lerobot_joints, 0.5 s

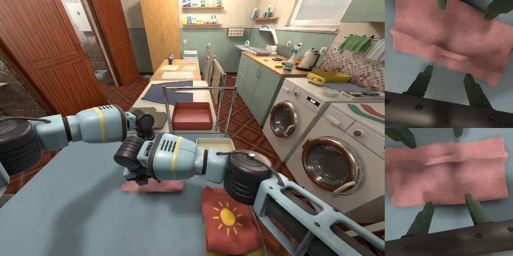R joints 97 -17 -86 65 64 -90 73, 454 169 859, 13 -1 -99, 14 -99 3, 59. L joints 115 28 -110 75 103 -74 -129, 565 182 858, -11 -5 -99, -13 99 -3, 59. Torso joints 428. Base. Head 0 39. Camera 188 0 1349, 78 0 -63, 0 -100 0
{"right_j1.pos": 96.8, "right_j2.pos": -16.7, "right_j3.pos": -86.3, "right_j4.pos": 65.3, "right_j5.pos": 63.9, "right_j6.pos": -90.4, "right_j7.pos": 73.3, "right_grip.pos": 54, "left_j1.pos": 115.3, "left_j2.pos": 27.9, "left_j3.pos": -109.7, "left_j4.pos": 75.3, "left_j5.pos": 102.8, "left_j6.pos": -74.3, "left_j7.pos": -128.6, "left_grip.pos": 54, "t1.pos": 428.4, "forward.pos": 0.0, "left.pos": 0.0, "turn_left.pos": 0.0, "pan.pos": 0.0, "tilt.pos": 39.1}

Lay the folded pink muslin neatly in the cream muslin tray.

{"right_j1.pos": 95.4, "right_j2.pos": -17.7, "right_j3.pos": -85.8, "right_j4.pos": 64.4, "right_j5.pos": 61.8, "right_j6.pos": -90.1, "right_j7.pos": 81.4, "right_grip.pos": 57, "left_j1.pos": 114.8, "left_j2.pos": 26.1, "left_j3.pos": -109.9, "left_j4.pos": 75.3, "left_j5.pos": 101.5, "left_j6.pos": -76.2, "left_j7.pos": -134.0, "left_grip.pos": 56, "t1.pos": 428.4, "forward.pos": -0.1, "left.pos": 0.0, "turn_left.pos": 0.0, "pan.pos": 0.0, "tilt.pos": 39.2}
